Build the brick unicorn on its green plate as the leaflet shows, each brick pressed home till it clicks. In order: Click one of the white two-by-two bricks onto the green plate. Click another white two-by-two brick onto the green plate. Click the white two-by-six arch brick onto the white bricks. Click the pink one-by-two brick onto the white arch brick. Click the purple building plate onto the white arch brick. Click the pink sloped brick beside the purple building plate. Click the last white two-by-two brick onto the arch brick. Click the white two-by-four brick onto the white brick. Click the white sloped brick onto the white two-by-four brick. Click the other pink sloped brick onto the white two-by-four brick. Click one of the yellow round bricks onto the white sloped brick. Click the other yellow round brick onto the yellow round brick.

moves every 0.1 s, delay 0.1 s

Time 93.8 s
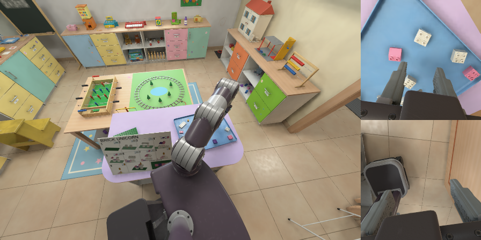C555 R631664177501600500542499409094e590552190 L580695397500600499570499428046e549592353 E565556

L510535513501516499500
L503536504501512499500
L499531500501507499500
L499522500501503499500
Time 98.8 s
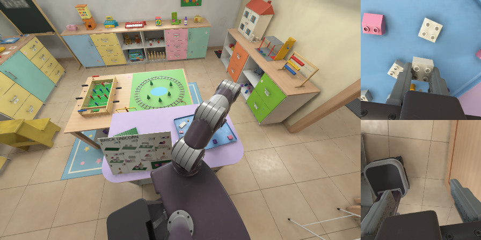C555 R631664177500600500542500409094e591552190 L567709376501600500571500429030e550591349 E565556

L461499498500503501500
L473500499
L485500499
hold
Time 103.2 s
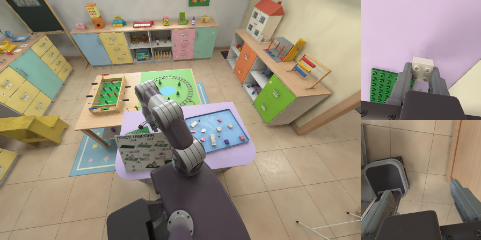C555 R632664177501600500542500409094e591552190 L446712372501600500548499412030e465592349 E565556

L446501498500504501500
L451504498501503501500
L459507499501502501500
L475512499500501501500
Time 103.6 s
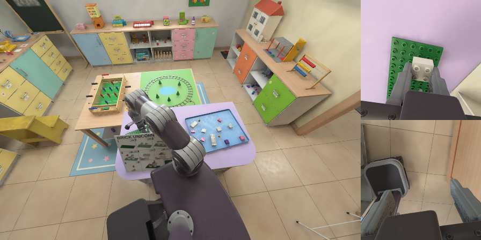C555 R632664177501600500542500409094e592552190 L424713371501600500544500410030e453599344 E565556

L489514499
L497509500
hold
hold
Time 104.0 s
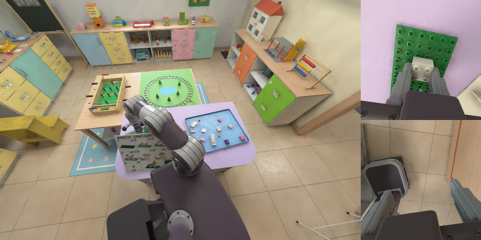C555 R632664177501600500542499409094e592552190 L419718371500600500543500410030e450606342 E565556

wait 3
L501499500
hold
hold
L501499500
hold
hold
L497499498500502501500
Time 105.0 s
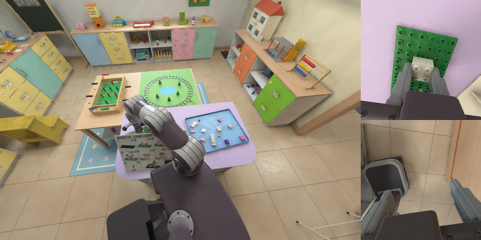C555 R632664177501600500542499409094e592552190 L419718372500600500544500410030e450606343 E565556

L494498497499503501500
L495497498
hold
hold
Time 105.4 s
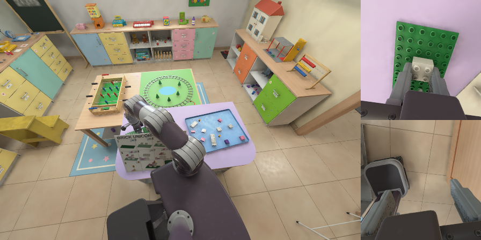C555 R632664177501600500542499409094e592552190 L418717371499600499541499409030e450606342 E565556

hold
L501501499500500501500
L501502499
L501503499500499501500
L501505500
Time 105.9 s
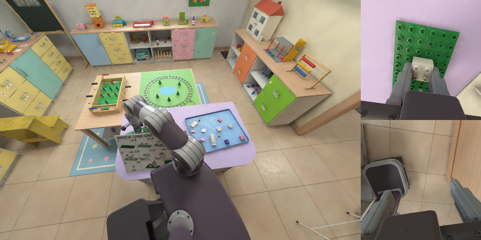C555 R632664177501600500542499409094e592552190 L417718371498600499541500409030e450607343 E565556

L501509500
L501512499
L501511499
L501509499
